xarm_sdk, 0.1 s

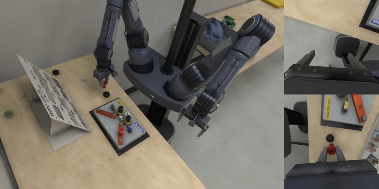R 332 -186 957, 0 -1 -100, 100 2 0, 27. L 241 330 994, 0 0 -100, 0 -100 0, 110. Base. Camera 834 376 1791, -55 -33 -77, -65 75 15
right.set_servo_cartesian([332.2, -186.1, 956.7, -179.8, 0.3, 91.0])
right.set_gripper_position(208)
left.set_servo_cartesian([240.6, 329.9, 994.4, -179.9, 0.1, 0.0])
left.set_gripper_position(850)
base.move(0.0, 0.0, 0.0)

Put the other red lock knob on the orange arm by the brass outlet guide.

right.set_servo_cartesian([358.7, -153.6, 966.2, -180.1, 0.0, 110.5])
right.set_gripper_position(116)
left.set_servo_cartesian([240.7, 329.9, 994.4, -180.0, 0.1, 0.0])
